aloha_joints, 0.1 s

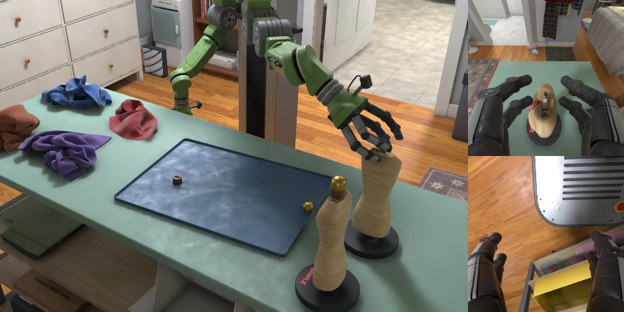R joints -8 -68 67 53 164 61 81, 179 -182 511, 0 0 -100, 0 100 0, 126, tips 18 -74 147, 18 74 147, -18 74 147, -18 -74 147. L joints 68 56 30 18 -22 -75 162, 230 962 1047, -34 78 -52, 92 40 0, 42, tips 18 29 147, 18 -29 147, -18 -29 146, -18 29 147. Torso joints 623. Base. Camera 1008 1644 1627, -43 -73 -52, -86 51 -1
[1.178, 0.973, 0.530, 0.323, -0.384, -1.311, 2.827, 0.33, 0.018, 0.029, 0.147, 0.018, -0.029, 0.147, -0.018, -0.029, 0.146, -0.018, 0.029, 0.147, -0.140, -1.180, 1.175, 0.920, 2.854, 1.072, 1.421, 1.00, 0.018, -0.074, 0.147, 0.018, 0.074, 0.147, -0.018, 0.074, 0.147, -0.018, -0.074, 0.147, 0.623, 0.000, 0.000, 0.000]

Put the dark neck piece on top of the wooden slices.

[1.173, 0.946, 0.559, 0.334, -0.376, -1.328, 2.826, 0.33, 0.018, 0.029, 0.147, 0.018, -0.029, 0.147, -0.018, -0.029, 0.146, -0.018, 0.030, 0.146, -0.139, -1.180, 1.175, 0.920, 2.854, 1.072, 1.420, 1.00, 0.018, -0.074, 0.147, 0.018, 0.074, 0.147, -0.018, 0.074, 0.147, -0.018, -0.074, 0.147, 0.623, 0.000, 0.000, 0.000]
